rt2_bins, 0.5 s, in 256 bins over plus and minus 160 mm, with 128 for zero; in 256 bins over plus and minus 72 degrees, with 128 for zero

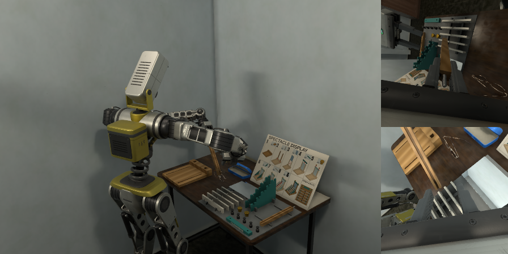R 297 -349 219, 40 54 -74, 66 -73 -17, 44. L 396 -182 266, -50 -58 -65, 28 60 -75, 17. Base. Camera -1162 -1115 1018, 78 53 -33, 55 -84 -6

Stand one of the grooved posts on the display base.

0 111 58 96 118 142 96 159 170 191 131 154 108 130 255 128 128 128
